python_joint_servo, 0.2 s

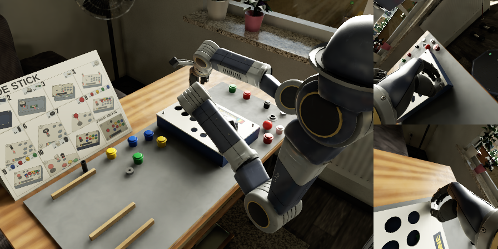R joints -33 48 39 50 -55 -66 51, 621 -130 79, 0 0 -100, 76 -66 0, 15, tips 12 31 124, 24 61 125, 5 62 125, -10 41 58, -21 41 52. L joints -13 14 2 93 37 -101 -75, 359 33 80, 1 0 -100, 10 100 0, 14, tips 24 -32 124, 23 -62 125, 5 -59 124, -10 -41 58, -21 -40 52. Torso joints 684. Base. Camera -35 630 715, 53 -58 -62, -73 -68 2
right.servo_j([-0.577, 0.834, 0.675, 0.864, -0.966, -1.156, 0.897])
right.gripper.move(0.015)
right.move_thumb(0.012, 0.031, 0.124)
right.move_index(0.024, 0.061, 0.125)
right.move_middle(0.005, 0.062, 0.125)
right.move_ring(-0.010, 0.041, 0.058)
right.move_little(-0.021, 0.041, 0.052)
left.servo_j([-0.234, 0.247, 0.042, 1.618, 0.644, -1.762, -1.309])
left.gripper.move(0.014)
left.move_thumb(0.024, -0.032, 0.124)
left.move_index(0.023, -0.062, 0.125)
left.move_middle(0.005, -0.059, 0.124)
left.move_ring(-0.010, -0.041, 0.058)
left.move_little(-0.021, -0.040, 0.052)
torso.move(0.684)
base.move(0.000, 0.000, 0.000)

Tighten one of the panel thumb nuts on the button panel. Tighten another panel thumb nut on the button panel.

right.servo_j([-0.562, 0.885, 0.664, 0.764, -1.062, -1.221, 1.098])
right.gripper.move(0.000)
right.move_thumb(0.019, 0.046, 0.119)
right.move_index(0.023, 0.052, 0.123)
right.move_middle(0.006, 0.054, 0.122)
right.move_ring(-0.010, 0.041, 0.057)
right.move_little(-0.021, 0.042, 0.051)
left.servo_j([-0.224, 0.303, 0.026, 1.548, 0.666, -1.846, -1.427])
left.gripper.move(0.000)
left.move_thumb(0.011, -0.051, 0.117)
left.move_index(0.022, -0.049, 0.121)
left.move_middle(0.005, -0.051, 0.120)
left.move_ring(-0.010, -0.042, 0.056)
left.move_little(-0.021, -0.041, 0.052)
